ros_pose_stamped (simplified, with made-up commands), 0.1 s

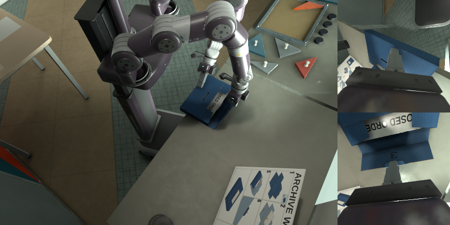R 459 -68 106, 0 0 -100, 33 94 0, 0. L 270 41 50, -17 -62 -77, 29 72 -63, 0. Base. Camera 421 -655 1029, -24 44 -87, 95 30 -11
right_pose: {position: {x: 0.4592, y: -0.0675, z: 0.1061}, orientation: {x: -0.166, y: -0.986, z: 0.000, w: 0.000}}
right_gripper: {position: 0.0000}
left_pose: {position: {x: 0.2703, y: 0.0415, z: 0.0499}, orientation: {x: -0.169, y: -0.926, z: 0.337, w: 0.028}}
left_gripper: {position: 0.0000}
base: {forward: 0.0000, left: 0.0000, turn_left: 0.000}

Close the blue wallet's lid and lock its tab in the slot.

right_pose: {position: {x: 0.4639, y: -0.0689, z: 0.1016}, orientation: {x: -0.166, y: -0.986, z: 0.000, w: 0.001}}
left_pose: {position: {x: 0.2707, y: 0.0411, z: 0.0480}, orientation: {x: -0.167, y: -0.926, z: 0.337, w: 0.028}}
left_gripper: {position: 0.0005}
base: {forward: -0.0001, left: 0.0001, turn_left: 0.000}
